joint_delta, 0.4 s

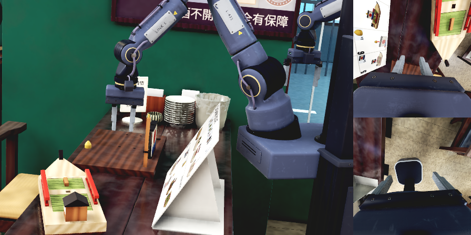R joints -26 21 2 113 -22 59 41, 368 -84 1059, 0 0 -100, 0 -100 0, 110. L joints 32 23 -58 104 26 45 71, 140 595 954, 0 1 -100, 16 99 1, 40. Torso joints 579. Base. Camera -1474 885 1433, 93 -26 -26, -25 -97 8

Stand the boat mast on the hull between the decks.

R500499500500500500500500 L227435408552364510683500 B500500500
